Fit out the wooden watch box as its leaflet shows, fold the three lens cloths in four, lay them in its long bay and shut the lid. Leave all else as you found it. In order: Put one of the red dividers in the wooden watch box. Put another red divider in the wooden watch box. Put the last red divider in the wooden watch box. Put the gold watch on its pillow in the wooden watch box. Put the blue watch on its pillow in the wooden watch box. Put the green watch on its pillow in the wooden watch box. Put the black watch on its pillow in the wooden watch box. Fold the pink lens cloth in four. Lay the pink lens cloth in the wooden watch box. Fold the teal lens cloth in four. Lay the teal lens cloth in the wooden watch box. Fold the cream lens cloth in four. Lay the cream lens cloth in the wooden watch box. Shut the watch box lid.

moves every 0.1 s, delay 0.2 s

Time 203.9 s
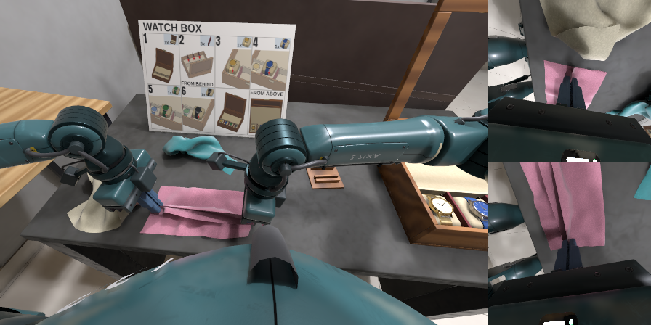C548 R502602301480598501509500600002e588547302 L452601306520598498512500599002e374542273 E506549

hold
hold
hold
R500501499 L499501498
R500502499 L499502495
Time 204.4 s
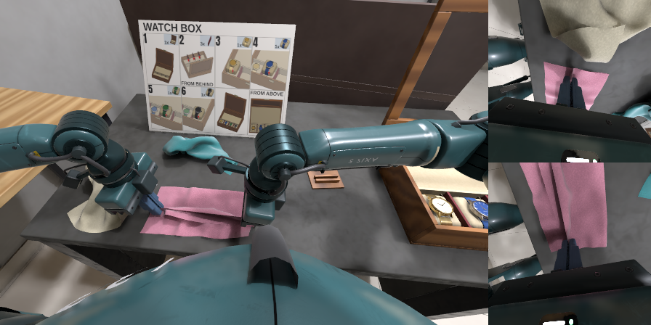C548 R502603301480598501509500600002e587548302 L452603305520598498512500599002e374543273 E506549

R500503498 L499503494
R500503497500500500515 L500502495500500499514
R499502496500500500509 L500501495500500499509
R499501495500500500514 L499500494500500500515
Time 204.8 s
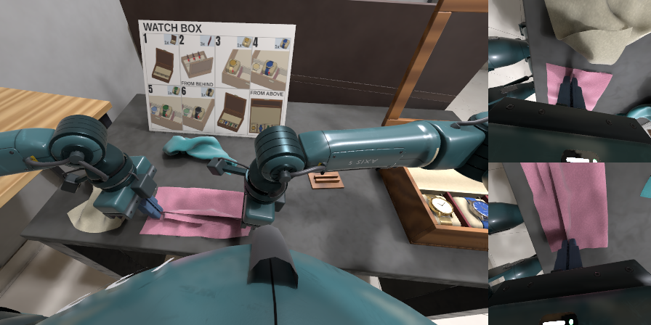C548 R502603300480598501509500600003e587548302 L452604303520598498512500599002e374543272 E506549

R499500495 L499500494
R500500495500500500519 L499500495500500500519
R499500495 L500500495
R499500495500500500510 L500500495500500500510
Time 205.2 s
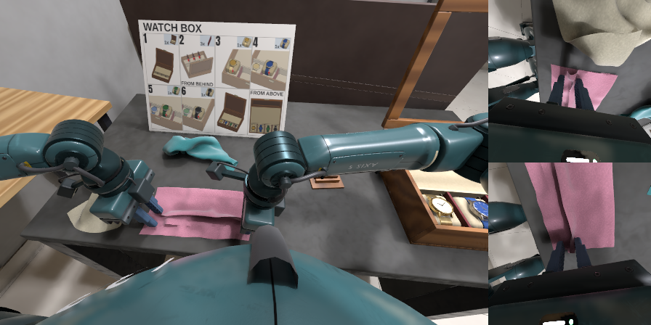C548 R502604298480598501509500600025e587549302 L452604301521598498512499599025e373542270 E506549

R499500495 L499500495
R500500495 L499500495
hold
R500500499
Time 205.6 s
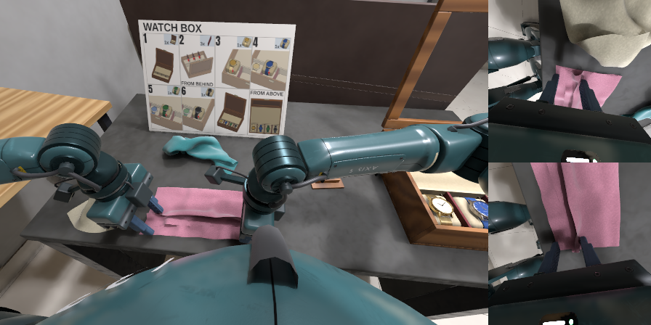C548 R501604296480598501509500600040e587549302 L451604299521598498512499599040e372542268 E506549

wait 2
R500496500 L500496500
R501491500 L500492500
R501487500 L499488500
R501484500 L499485500
